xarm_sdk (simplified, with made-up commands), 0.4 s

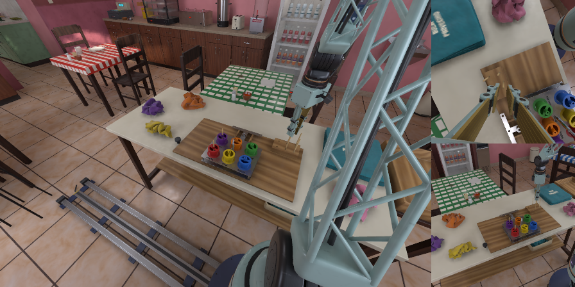R 490 -410 175, 0 0 -100, -18 98 0, 22. Base. Head -22 44. Camera 56 179 700, 66 -27 -70, -38 -93 0
arm.set_servo_cartesian([490.4, -410.1, 175.3, -179.9, 0.1, -169.5])
arm.set_gripper_position(106)
base.move(0.0, 0.0, 0.0)
head.move(-22.1, 44.5)

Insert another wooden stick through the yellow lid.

arm.set_servo_cartesian([490.1, -410.6, 166.8, -179.9, 0.0, -169.3])
base.move(0.1, 0.1, 0.0)
head.move(-22.0, 44.5)
